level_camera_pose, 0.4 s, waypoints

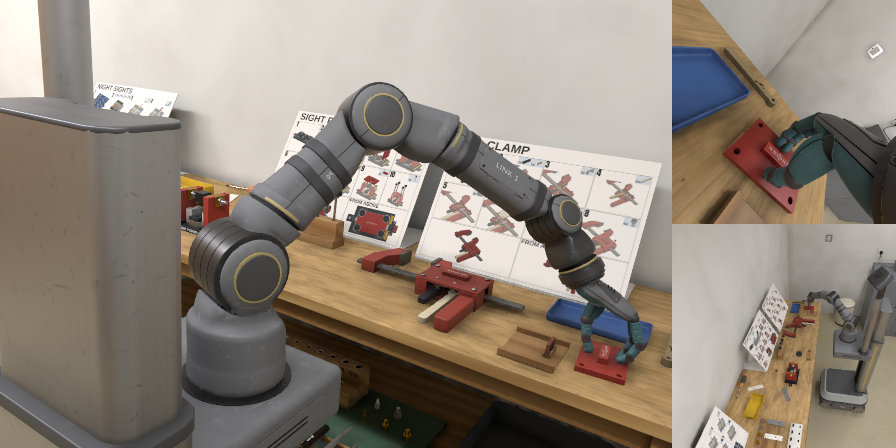R 437 401 779, 0 100 1, 87 0 -50, 32, tips 13 17 104, 20 62 105, 6 62 105. Base. Camera 422, 2 28 96, 100 -7 0
R609600445500600501587500450032t500500500i500500500m500500500 B500500500

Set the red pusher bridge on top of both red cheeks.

R609600445500600501587500450021t500505500i500494500m500494500
